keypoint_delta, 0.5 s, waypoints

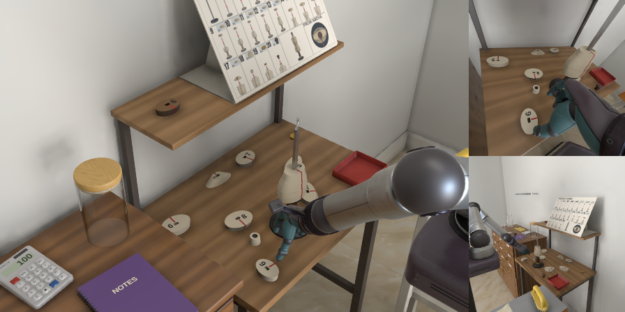R 101 985 985, -35 94 -1, -3 0 100, 51, tips 15 2 125, 15 91 125, 6 44 74, -10 40 66, -21 39 59. Base. Camera 1070, 0 60 80, 100 0 0

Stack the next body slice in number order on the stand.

R474529485552504471486504462t500500500m500500500r500500500l500500500 B500500500
